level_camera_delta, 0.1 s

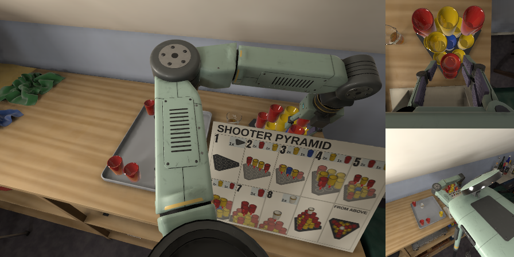R 352 433 400, 9 94 33, 97 -1 -26, 57. Base. Head 12 48. Camera 585, 0 74 67, 100 0 0

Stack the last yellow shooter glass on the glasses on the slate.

R489487493501512500500 B500500500
